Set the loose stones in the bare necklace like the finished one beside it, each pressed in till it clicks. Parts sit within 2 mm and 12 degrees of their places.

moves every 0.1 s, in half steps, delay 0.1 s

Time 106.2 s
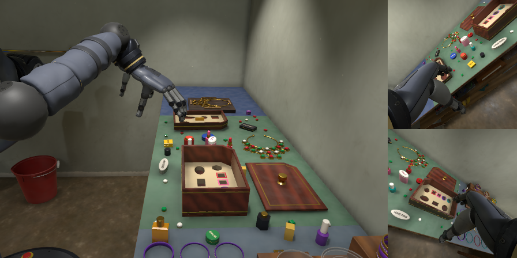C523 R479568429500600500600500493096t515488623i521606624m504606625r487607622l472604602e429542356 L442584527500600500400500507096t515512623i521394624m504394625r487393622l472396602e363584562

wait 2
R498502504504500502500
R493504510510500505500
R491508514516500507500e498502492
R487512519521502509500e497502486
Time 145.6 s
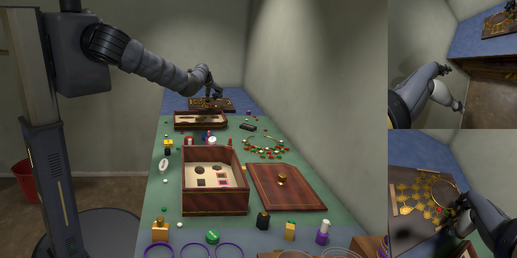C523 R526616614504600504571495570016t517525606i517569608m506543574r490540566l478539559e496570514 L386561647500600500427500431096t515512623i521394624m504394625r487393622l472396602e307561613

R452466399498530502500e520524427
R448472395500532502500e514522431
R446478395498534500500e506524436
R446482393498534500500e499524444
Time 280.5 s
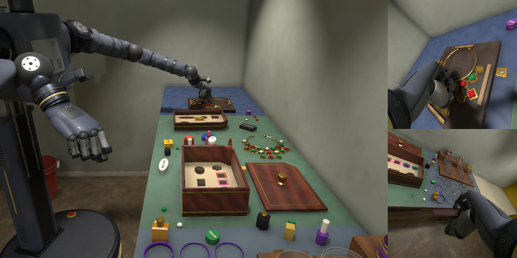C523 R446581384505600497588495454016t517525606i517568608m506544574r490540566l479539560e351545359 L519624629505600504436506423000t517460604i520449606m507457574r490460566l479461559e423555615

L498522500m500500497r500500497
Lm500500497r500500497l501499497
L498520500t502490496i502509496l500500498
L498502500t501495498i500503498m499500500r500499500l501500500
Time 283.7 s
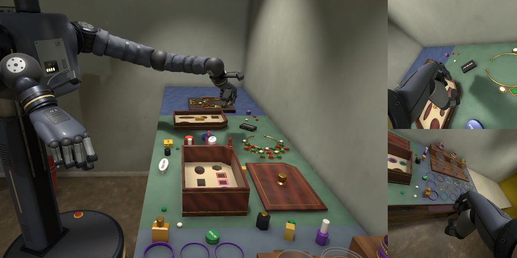C523 R440580373504600497583495445016t517525606i517568608m506544574r490540566l479539560e345545358 L542600536503600504440505420015t517474606i517432608m506457574r490460566l479461559e462556570

B533498432
L500500496 B535498426
B536497423
B536497421
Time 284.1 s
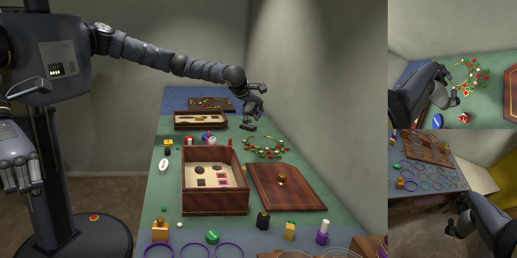C523 R426581353503600496570495429016t517525606i517568608m506544574r490540566l479539560e329545357 L559600490504600503425505434015t517474606i517432608m506457574r490460566l479461559e487556542

R496500498 B536497424
B534498430
B532498434
B528498441
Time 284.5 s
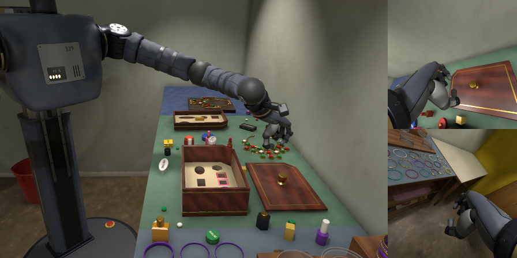C523 R405581334503600495553495415016t517525606i517568608m506544574r490540566l479539560e312544361 L566600439504600502413505452015t517474606i517432608m506457574r490460566l479461559e508556504

R500498502 B523499450
R500500502 L498498502 B518499463
L500498506 B512499474
R502498504 L502498506 B506499486
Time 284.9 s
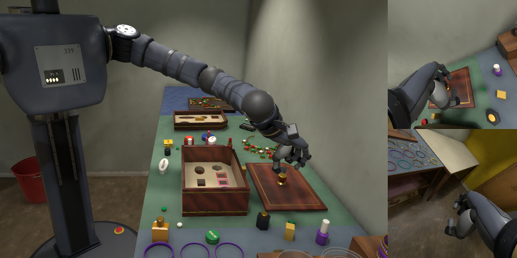C523 R391581325502600495540495409016t517525606i517568608m506544574r490540566l479539560e302545365 L564600407505600502407505464015t517474606i517432608m506457574r490460566l479461559e516556477

R504496504 L502498508
hold
L500500502
hold
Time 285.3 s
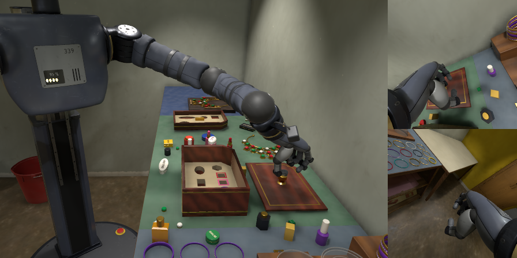C523 R390580325502600495539495408016t517525606i517568608m506544574r490540566l479539560e301545365 L564600405505600502406505465015t517474606i517432608m506457574r490460566l479461559e518556474

R500502498
hold
hold
L500502500 B500500500
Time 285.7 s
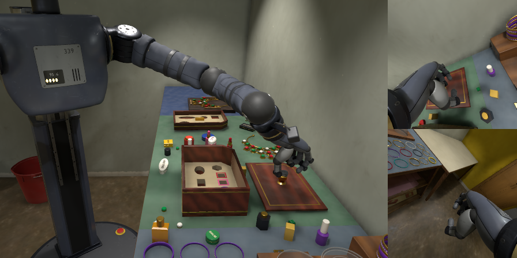C523 R390581325502600495539495408016t517525606i517568608m506544574r490540566l479539560e301545365 L564600405505600502406505466015t517474606i517432608m506457574r490460566l479461559e518556474

L500512496
L500526492
L503548484
L505568480500498500500
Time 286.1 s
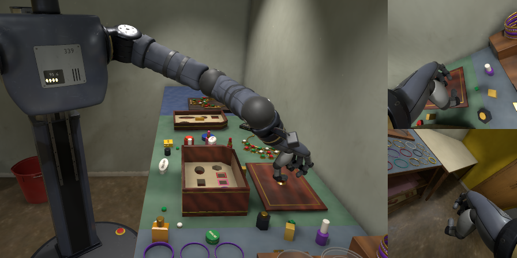C523 R390581325502600495539495408016t517525606i517568608m506544574r490540566l479539560e301545365 L565603403505600502406505466015t517474606i517432608m506457574r490460566l479461559e517557473

L506586472
L506592470500498498500
L504582474
L503562480
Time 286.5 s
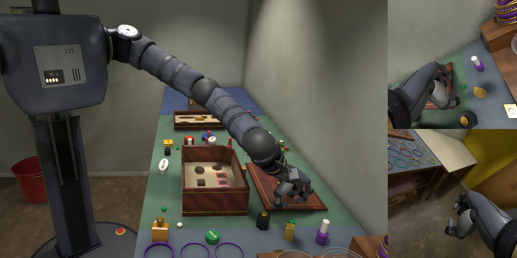C523 R390581325502600495539495408016t517525606i517568608m506544574r490540566l479539560e301545365 L566622398505600502407505464015t517474606i517432608m506457574r490460566l479461559e511563464

L503536488
L502518494
L502508498
hold
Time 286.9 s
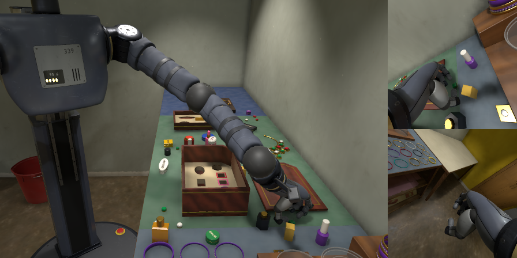C523 R390581325502600495539495408016t517525606i517568608m506544574r490540566l479539560e301545365 L566629395505600502407505464015t517474606i517432608m506457574r490460566l479461559e507565458

hold
hold
hold
L502514504t500495500i500505500
L506526504500498502500
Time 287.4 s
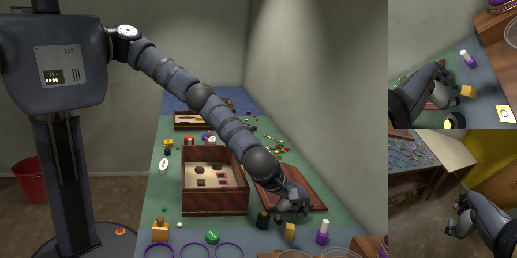C523 R390581325502600495539495408016t517525606i517568608m506544574r490540566l479539560e301545365 L566629395505600502407506464015t517474606i517432608m506457574r490460566l479461559e506565458

L504522504i500505500
L502510500i501505500
Li501505500
Lt500498501i500505500
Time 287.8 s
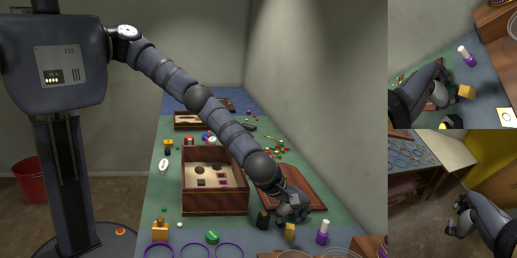C523 R390581325502600495539495408016t517525606i517568608m506544574r490540566l479539560e301545365 L567633396504600502407505464006t517469606i518439608m507457574r490460566l479461559e505566456

Lt500497501i500505500
Lt500496500i500505500
Lt501500500i500501500
Lt501498499i501502498m500500499r500500499l500500499
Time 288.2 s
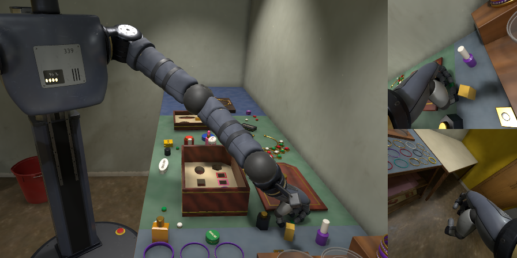C523 R390581325502600495539495408016t517525606i517568608m506544574r490540566l479539560e301545365 L567632396504600502407505464003t517468607i518443608m507457574r490460566l479461559e505566456

L500504502t501496498i501504497m500500497r500500497l500500497
L500494502l501500497
L502482502t500496499i501505498m500500497r500500497
L500464500m500500497r500500497l501499498
